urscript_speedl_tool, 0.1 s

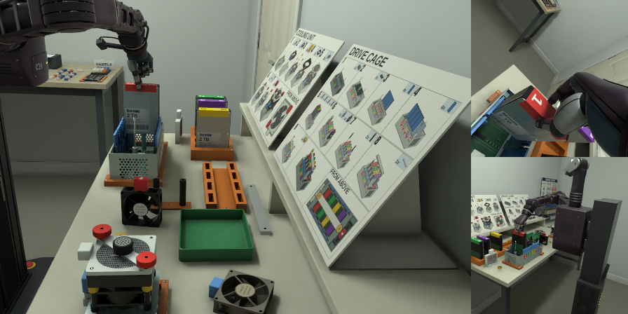R -260 246 1130, 13 99 2, -11 0 99, 11, tips 13 22 104, 13 54 105, 6 37 53, -9 35 47, -18 36 42. Base. Camera 458, 2 37 93, 100 -6 0

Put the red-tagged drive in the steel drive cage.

speedl(in_tool([0.020, -0.002, 0.059, 0.02, -0.52, 0.00]), a=5)
rq_move(255)
set_thumb([0.000, 0.000, 0.000])
set_index([0.000, 0.000, 0.000])
set_middle([0.000, 0.000, 0.000])
set_ring([0.000, 0.000, 0.000])
set_little([0.000, 0.000, 0.000])
set_base([0.000, 0.000, 0.00])
